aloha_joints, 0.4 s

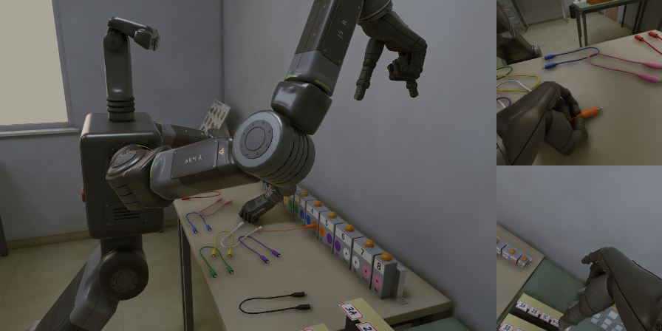R joints 119 52 -54 72 75 -115 15, 451 -405 570, 0 0 -100, 100 0 0, 72, tips 15 -12 123, 15 106 124, 6 44 74, -10 40 66, -21 39 60. L joints 76 22 -111 49 96 -106 -140, 450 324 -5, -3 47 -88, 100 6 -1, 0, tips 18 -38 105, 19 -56 106, 6 -43 67, -10 -40 60, -21 -40 54. Torso joints 313. Base. Camera -16 -982 652, 32 90 -30, 94 -33 1
[1.333, 0.392, -1.930, 0.854, 1.675, -1.854, -2.440, 0.00, 0.018, -0.038, 0.105, 0.019, -0.056, 0.106, 0.006, -0.043, 0.067, -0.010, -0.040, 0.060, -0.021, -0.040, 0.054, 2.085, 0.907, -0.944, 1.262, 1.302, -2.008, 0.262, 0.75, 0.015, -0.012, 0.123, 0.015, 0.106, 0.124, 0.006, 0.044, 0.074, -0.010, 0.040, 0.066, -0.021, 0.039, 0.060, 0.313, 0.000, 0.000, 0.000]

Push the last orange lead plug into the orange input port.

[1.363, 0.420, -1.892, 0.916, 1.717, -1.894, -2.335, 0.00, 0.018, -0.039, 0.105, 0.019, -0.054, 0.106, 0.006, -0.044, 0.065, -0.010, -0.041, 0.058, -0.021, -0.040, 0.053, 2.085, 0.908, -0.943, 1.262, 1.302, -2.008, 0.262, 0.75, 0.015, -0.012, 0.123, 0.015, 0.106, 0.124, 0.006, 0.043, 0.075, -0.009, 0.040, 0.067, -0.021, 0.040, 0.060, 0.313, 0.000, 0.000, 0.000]
